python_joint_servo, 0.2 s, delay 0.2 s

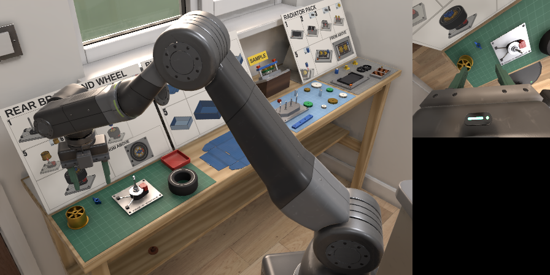R joints -67 48 64 0 68 56, 357 530 111, 0 0 -100, 19 -98 0, 66. Torso joints 355. Camera -390 294 741, 82 -6 -57, -9 -100 -3
arm.servo_j([-1.166, 0.844, 1.109, 0.001, 1.191, 0.972])
arm.gripper.move(0.066)
torso.move(0.355)

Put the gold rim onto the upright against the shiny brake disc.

arm.servo_j([-1.238, 0.951, 1.001, -0.001, 1.188, 0.630])
